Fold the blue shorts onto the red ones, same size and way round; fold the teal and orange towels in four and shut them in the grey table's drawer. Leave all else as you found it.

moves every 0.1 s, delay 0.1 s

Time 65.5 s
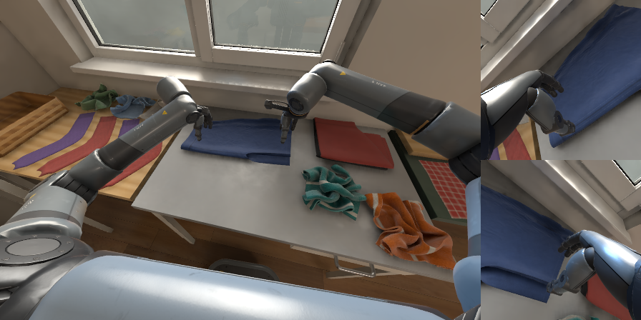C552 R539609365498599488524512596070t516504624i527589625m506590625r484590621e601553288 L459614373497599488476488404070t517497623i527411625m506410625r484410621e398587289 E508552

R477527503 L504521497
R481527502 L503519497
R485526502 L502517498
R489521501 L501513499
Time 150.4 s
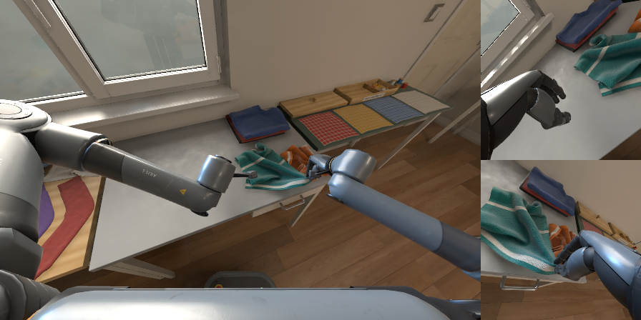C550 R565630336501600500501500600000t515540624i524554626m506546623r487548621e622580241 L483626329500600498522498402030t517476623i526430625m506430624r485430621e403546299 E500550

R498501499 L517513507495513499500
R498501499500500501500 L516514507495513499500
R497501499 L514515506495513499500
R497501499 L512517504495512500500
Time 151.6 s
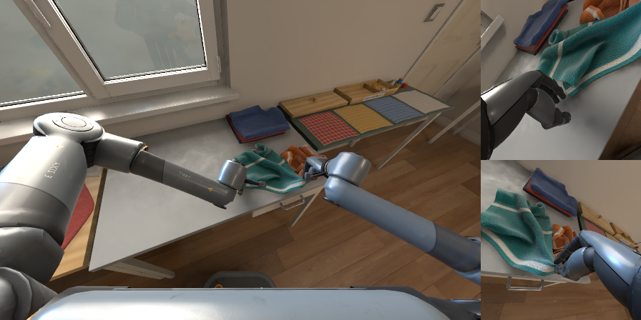C550 R562631335500600500501500600000t515540624i524554626m506546623r487548621e621582241 L499648334499599486493486401030t517476623i526430625m506430624r485430621e415557305 E500550

L505502501
hold
hold
R500500499
L500501500
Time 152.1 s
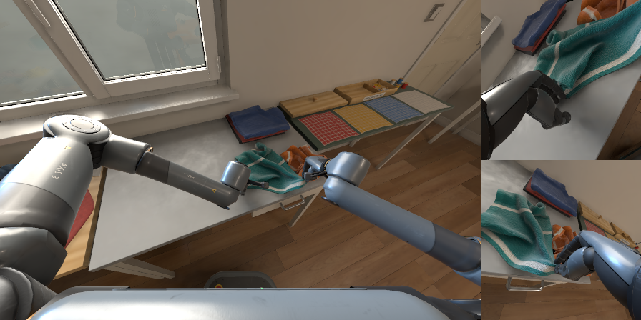C550 R562631335500600500501500600000t515540624i524554626m506546623r487548621e621582242 L500649335499599486493486401030t517476623i526430625m506430624r485430621e418559306 E500550

hold
L500502499
hold
L499502499
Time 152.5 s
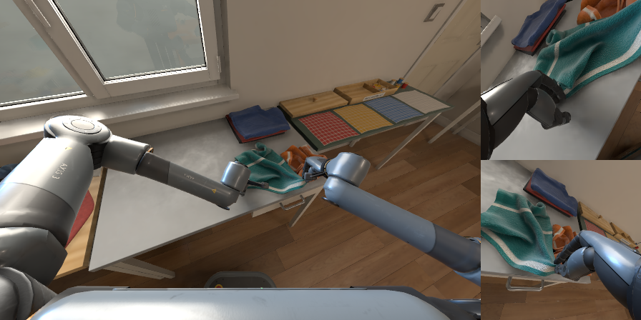C550 R562631335500600500501500600000t515540624i524554626m506546623r487548621e621582241 L500649335499599486493486401030t517476623i526430625m506430624r485430621e418559306 E500550

hold
hold
L500502500
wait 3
L499500499
L499499500i500499500
L500496501
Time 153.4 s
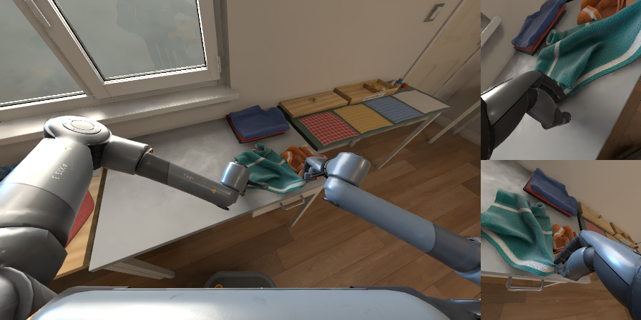C550 R562631335500600500501500600000t515540624i524554626m506546623r487548621e621582241 L500649335499599486493486401030t517476623i526430625m506430624r485430621e417559306 E500550

L501494502499501500500
L503495501
L505498501
L507500501
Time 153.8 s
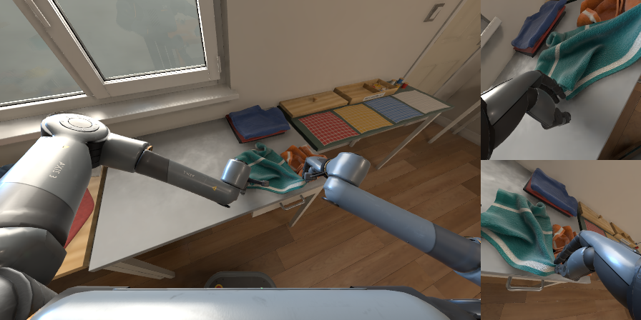C550 R562631335500600500501500600000t515540624i524554626m506546623r487548621e621582241 L501648335499599485492485401030t517477623i526430625m506430624r485430621e417558306 E500550

L507500501
L505502501
L503504500
L501504499
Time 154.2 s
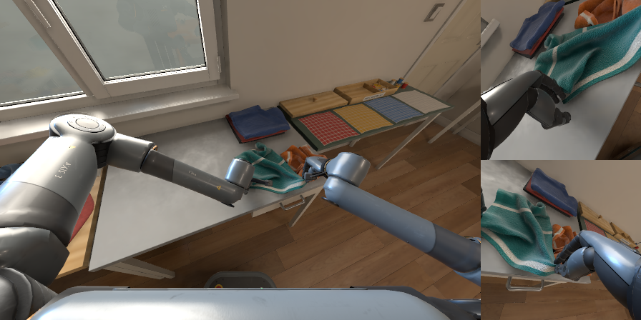C550 R562631335500600500501500600000t515540624i524554626m506546623r487548621e621582241 L504648336499599485492485401030t517477623i526430625m506430624r485430621e420559307 E500550

L500503500
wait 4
L500502499
hold
hold
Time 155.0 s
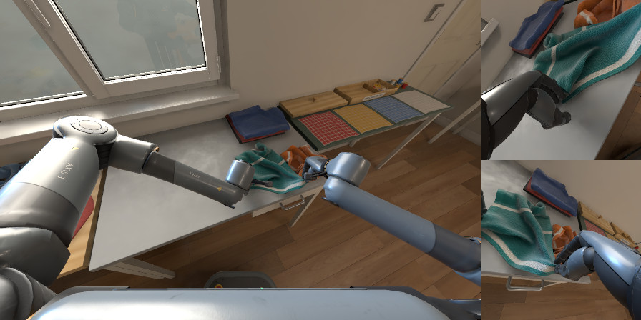C550 R562631335500600500501500600000t515540624i524554626m506546623r487548621e621582241 L504649336499599486492486401030t517477623i526430624m506430624r485430621e420560307 E500550

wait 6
Li500500501
hold
hold
hold
hold
L500502497
L500502495i500499500
L500502493
L500501491i500500499
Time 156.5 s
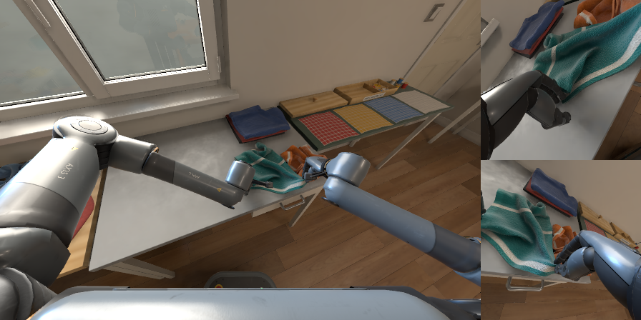C550 R562631335500600500501500600000t515540624i524554626m506546623r487548621e621582241 L504649335499599486492486401030t517477623i526430625m506430624r485430621e420560307 E500550

L499501489
L499501488
L500500487
L500500487
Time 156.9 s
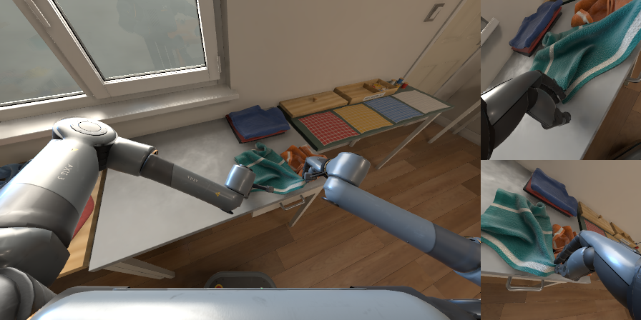C550 R562631335500600500501500600000t515540624i524554626m506546623r487548621e621582241 L504649331499599486492486401030t517477623i526430624m506430624r485430621e419561306 E500550

L500500487
L500500487500499500500
L500500488
L501500488
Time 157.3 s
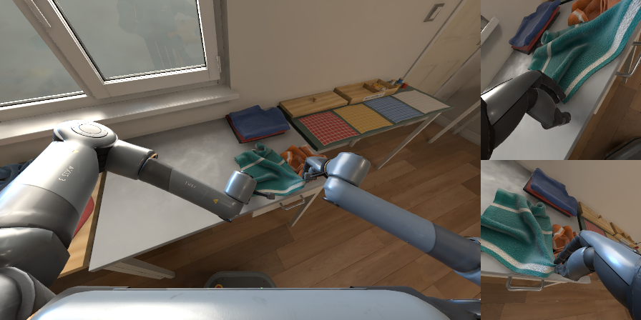C550 R562631335500600500501500600000t515540624i524554626m506546623r487548621e621582241 L504649325499599486492486401030t517477623i526430624m506430624r485430621e419562306 E500550

L501500488
L501500488i500500501
L500501491
L500502493
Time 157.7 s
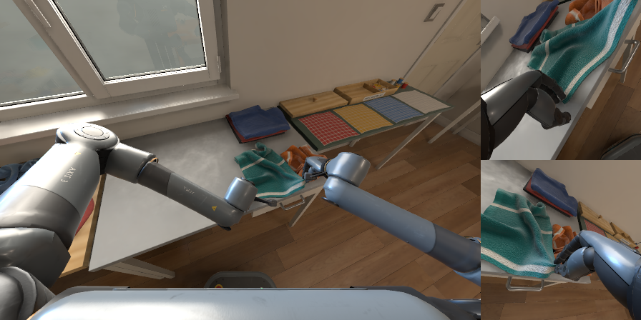C550 R562631335500600500501500600000t515540624i524554626m506546623r487548621e621582241 L504649320499599486493486401030t517477623i526430625m506430624r485430621e419563306 E500550

L500502494
L500502495
hold
hold
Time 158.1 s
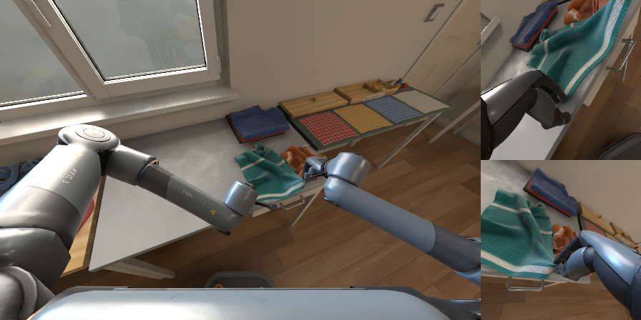C550 R562631335500600500501500600000t515540624i524554626m506546623r487548621e621582241 L505649317499599486493486401030t517477623i526430625m506430624r485430621e419564306 E500550

Li500501499
hold
L499501499t500502500i500499499m500498500r500498500
L499498500500500500500i500498500
L500496501501499500500i500497500
L500494502502498500500
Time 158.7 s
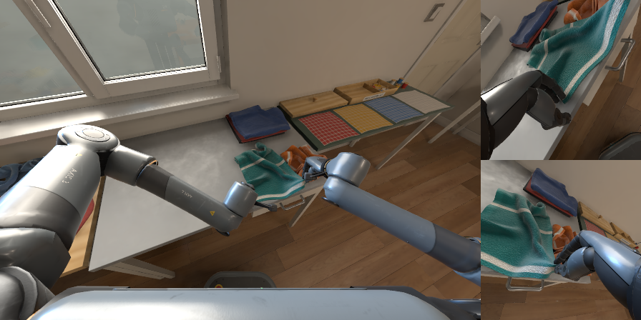C550 R562631335500600500501500600000t515540624i524554626m506546623r487548621e621582241 L504649317499599486493486401033t517478623i526429624m506428624r485428621e419564305 E500550

L500492502503497500500
L502494504504495500500
L505498507505495500500i500501500
L506500508504495500500
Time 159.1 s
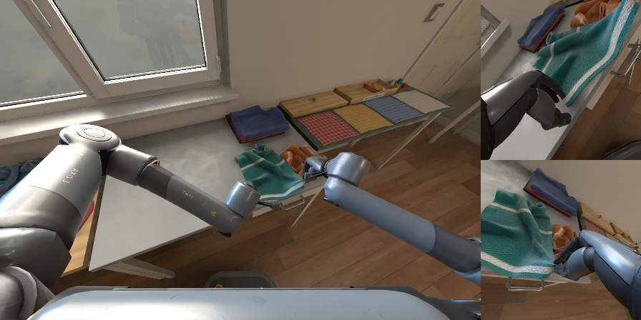C550 R562631335500600500501500600000t515540624i524554626m506546623r487548621e621582241 L505646319500600491499491400034t517478623i526427624m506428624r485428621e420564306 E500550

L506500509504495500500
L506501508504495500500
L506501507504495500500e511502503
L504503506
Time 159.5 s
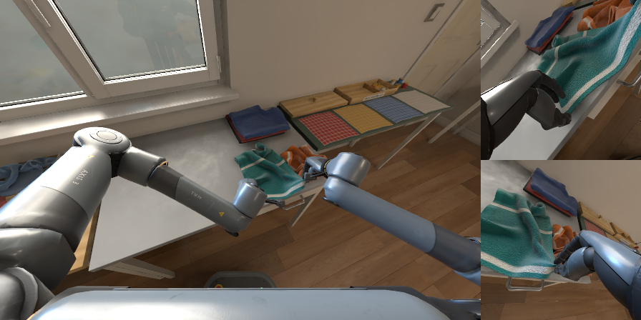C550 R562631335500600500501500600000t515540624i524554626m506546623r487548621e621582241 L508647322500600497507497400034t517478623i526428624m506428624r485428621e424567307 E500550

L502505505501499500500
L501506502
L500505501
hold
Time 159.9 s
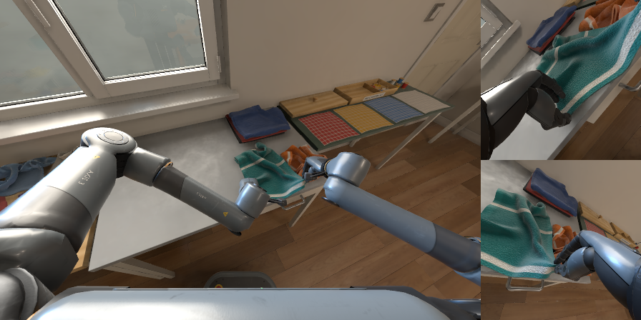C550 R562631335500600500501500600000t515540624i524554626m506546623r487548621e621582241 L509649324500600499509499400034t517478623i526428624m506428624r485428621e426567307 E500550

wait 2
L500501499
L500502499
L500503500
L500503500
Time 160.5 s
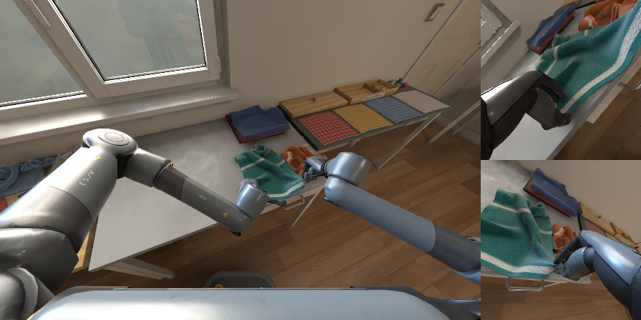C550 R562631335500600500501500600000t515540624i524554626m506546623r487548621e621582241 L508649324500600499509499400034t517478623i526428624m506428624r485428621e426568307 E500550

L500503500
L499503500
L499503500i500499501
Lm500499501
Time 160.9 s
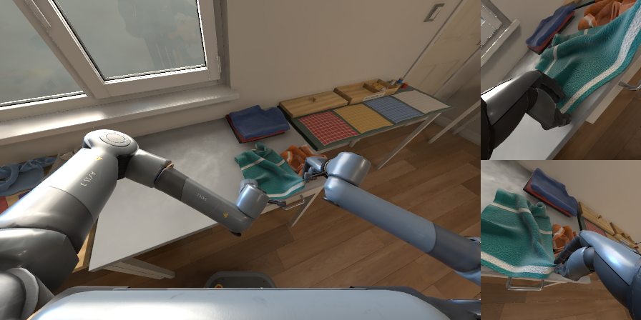C550 R562631335500600500501500600000t515540624i524554626m506546623r487548621e621582242 L508650325500600499509499400033t517478623i526429624m506428624r485428621e426569307 E500550

L500503499
Li500498501
hold
Lm500499501
Li500498500
hold
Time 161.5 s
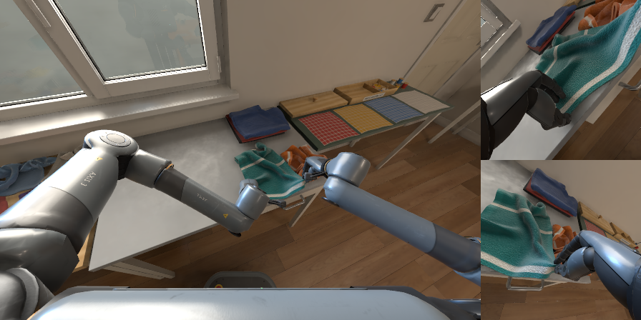C550 R562631335500600500501500600000t515540624i524554626m506546623r487548621e621582242 L509650324500600500509500400033t517478623i526429625m506428625r485428621e427569307 E500550

hold
Lt500495500i500505500m500505500r500504500
hold
Lm500505500r500504500
L499503499t500496500i499506500m500505500r500504500
Lt500496500m500505500r500504500
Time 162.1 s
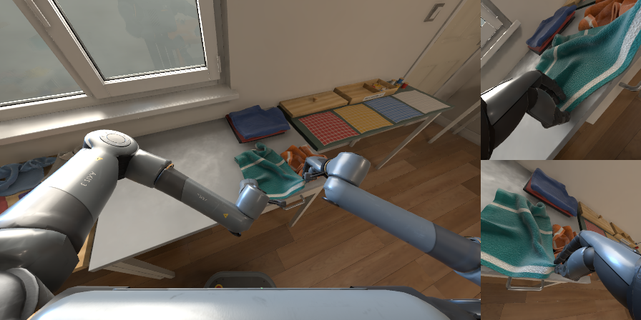C550 R562631335500600500501500600000t515540624i524554626m506546623r487548621e621582241 L509650325500600500509500400025t517474623i525432625m506433624r486432621e427569307 E500550

Li499506500m500505500r500504500
Lt500496500i499507499m500505500r500504500
Lt500496500i499507499m500505500r500504500
Lt500496500i499506500m500505500r500504500
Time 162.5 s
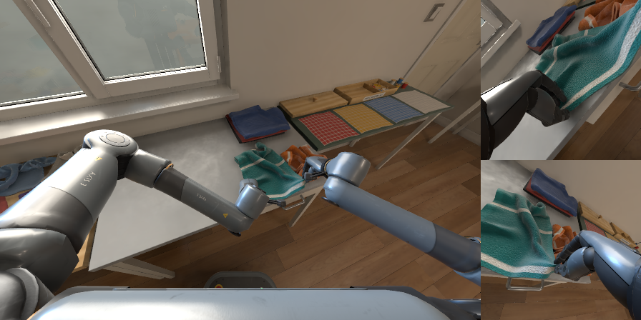C550 R562631335500600500501500600000t515540624i524554626m506546623r487548621e621582241 L508650325500600500509500400016t517470624i525437625m506438624r486437621e426569307 E500550

Lt500496500i500505500m500505500r500504500
L500503499t500496500i500505500m500504500r500504500
Lt500496500i499506499m500505500r500504500
Lt500495500i499506500m500505500r500504500
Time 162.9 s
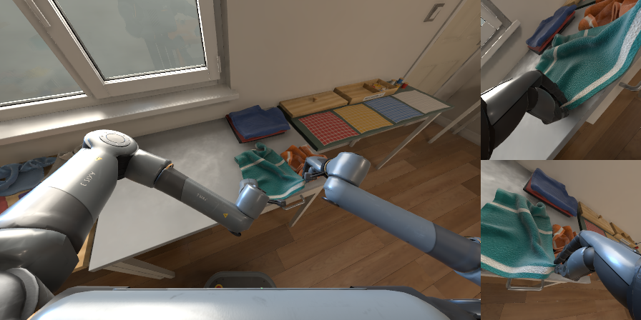C550 R562631335500600500501500600000t515540624i524554626m506546623r487548621e621582241 L509650325500600500509500400005t517466624i524444625m506445624r486442621e426569307 E500550

Lt500494500i499506500m500505500r500504500
Li500501499m500506499r500505500
Lt500495499i500503499m500502500r500505500
Lt501485496i499510497m500505498r501506500
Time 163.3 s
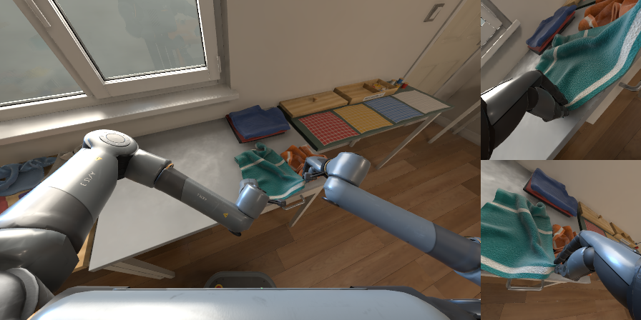C550 R562631335500600500501500600000t515540624i524554626m506546623r487548621e621582242 L509650325500600499509499400002t517465625i524446626m506447626r487447621e426569307 E500550

L499503499t502476491i499516494m500507496
Lt504469487i498520492m500509495
Lm500510495
hold
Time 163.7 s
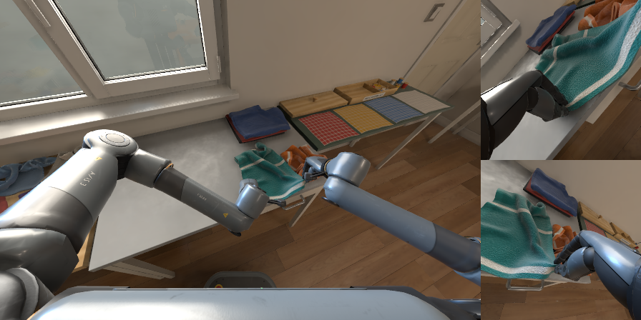C550 R562631335500600500501500600000t515540624i524554626m506546623r487548621e621582241 L509650325500600499509499400000t516464625i524448625m506448625r487452621e426569307 E500550

hold
hold
hold
Lt504469486
hold
L499504499t504469487
hold
L499503499
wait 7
R500499501 L499497500
R500497502 L498489501
R500494504 L498479502501499500500
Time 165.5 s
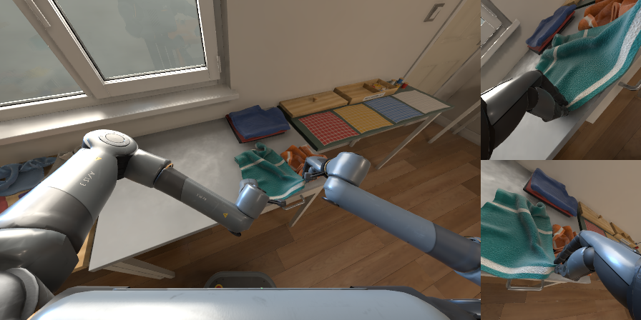C550 R562631335500600500501500600000t515540624i524554626m506546623r487548621e621582242 L508649324500600499509499400000t516464625i524450625m506448625r487452621e426568307 E500550

R499491504501499499500 L497471503e494482502
R498488505501498499500 L495469504
R497486505500498500500 L493470505
R496484506500497500500 L491471508
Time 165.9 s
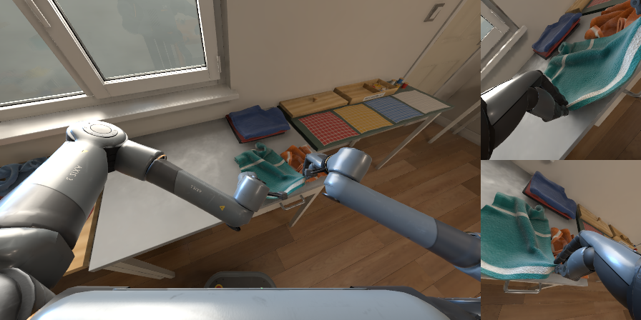C550 R562627337500600501499499600000t515540624i524554626m506546623r487548621e621581243 L507638326500600500509500400000t516464625i524450625m506448625r487452621e423562307 E500550

R496482506500497500500 L489472510500499501500
R495480506500497500500 L489472510
R494479507500497500500 L489472510e487481496
R494479507501498500500 L490472510501500500500e487480496
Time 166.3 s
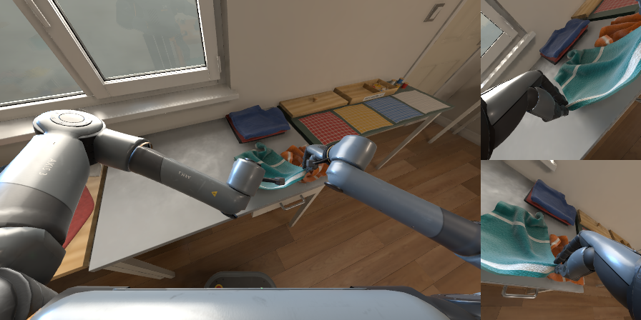C550 R560619340500600501495499600000t515540624i524554626m506546623r487548621e622579247 L502626329500600500510500401000t516464625i524450625m506448625r487452621e417555306 E500550

R495479507502498500500 L491472510502500500500e489481495
R494479506502499501500 L491472510503500500500
R494477506503499501500 L491472511503500501500
R494477507503499500500 L491473511502500501500
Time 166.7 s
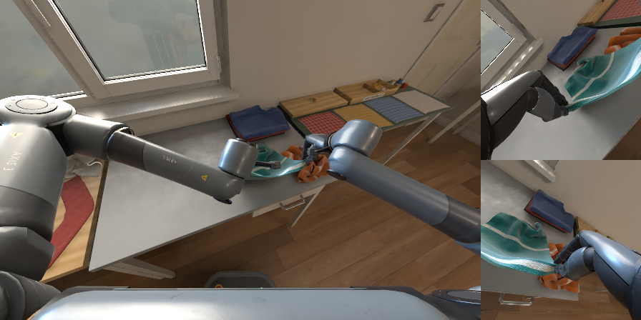C550 R558611343500600502492498600000t515540624i524554626m506546623r487548621e622577252 L499615333500600502510502401000t516464625i524450625m506448625r487452621e411547303 E500550

R494476508503499500500 L491473512502500500500
R493477507503499500500 L492475512503500500500
R494480506502499500500 L493478510
R495484505501499500500 L495483508502499500500e496489496
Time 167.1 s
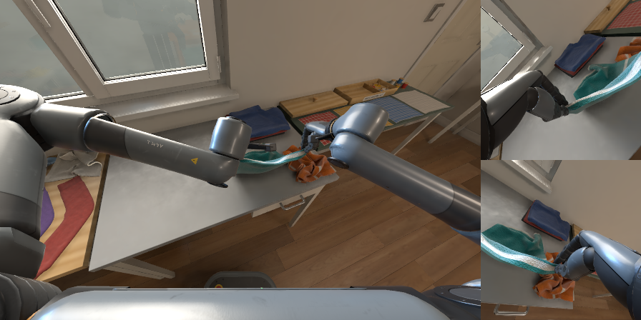C550 R555601346500600507491493599000t515540624i524554626m506546623r487548621e621575256 L495602338499600506510506401000t516464625i524450625m506448625r487452621e407541301 E500550

R497488504501499500500 L496488506
L498494503501500501500
R500498500
hold
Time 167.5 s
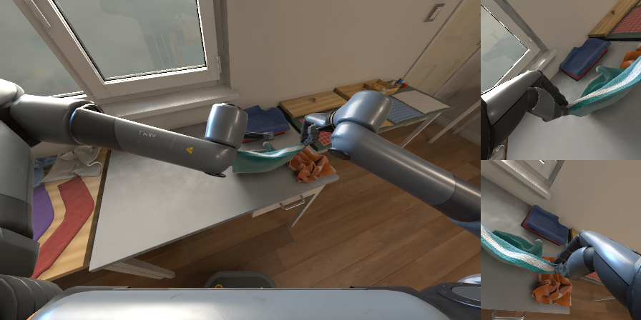C550 R553595348500600509489491599000t515540624i524554626m506546623r487548621e620574259 L492596341499600508510509401000t516464625i524450625m506448625r487452621e406538299 E500550

hold
hold
hold
hold
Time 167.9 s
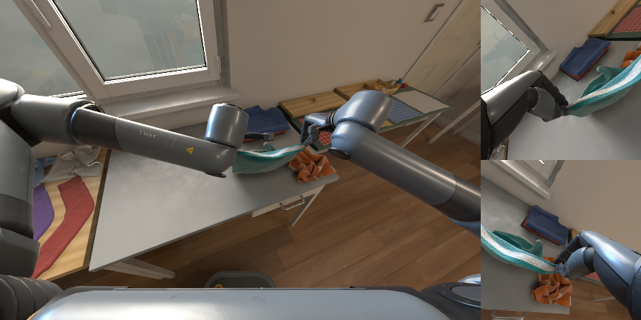C550 R553595348500600509489491599000t515540624i524554626m506546623r487548621e620574259 L492596341498600509510509401000t516464625i524450625m506448625r487452621e406538299 E500550

hold
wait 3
R498493501501501500500 L498492502501500499500
R496485503502501501500 L495484504502501499500
R493476505503501501500 L492475506503501500500
